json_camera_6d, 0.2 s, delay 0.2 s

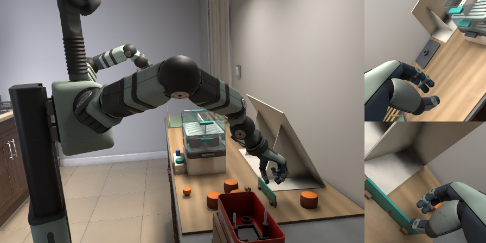R 274 178 838, 5 97 23, 99 -7 8, 19, tips 13 24 104, 20 55 105, 5 55 105, -8 33 55. L -98 -133 1394, 6 97 23, -100 5 7, 15, tips 12 -26 104, 20 -53 105, 5 -53 105, -8 -33 55. Base. Camera 462, -6 -97 -23
{"right": {"position": [0.274, 0.178, 0.838], "rotation": [-0.095, -0.223, 0.970, 0.994, -0.073, 0.081], "gripper": 0.019, "thumb": [0.013, 0.024, 0.104], "index": [0.020, 0.055, 0.105], "middle": [0.005, 0.055, 0.105], "ring": [-0.008, 0.033, 0.055]}, "left": {"position": [-0.098, -0.133, 1.394], "rotation": [-0.053, 0.236, -0.970, -0.997, 0.047, 0.065], "gripper": 0.015, "thumb": [0.012, -0.026, 0.104], "index": [0.020, -0.053, 0.105], "middle": [0.005, -0.053, 0.105], "ring": [-0.008, -0.033, 0.055]}, "base": [0.000, 0.000, 0.000]}

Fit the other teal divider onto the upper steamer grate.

{"right": {"position": [0.270, 0.216, 0.845], "rotation": [-0.082, -0.225, 0.971, 0.995, -0.072, 0.068], "gripper": 0.018, "thumb": [0.013, 0.024, 0.104], "index": [0.020, 0.055, 0.105], "middle": [0.005, 0.054, 0.105], "ring": [-0.008, 0.034, 0.054]}, "left": {"position": [-0.099, -0.133, 1.394], "rotation": [-0.052, 0.235, -0.971, -0.997, 0.047, 0.065], "gripper": 0.015, "thumb": [0.012, -0.025, 0.104], "index": [0.020, -0.053, 0.105], "middle": [0.005, -0.054, 0.105], "ring": [-0.008, -0.033, 0.055]}, "base": [0.000, 0.000, 0.000]}
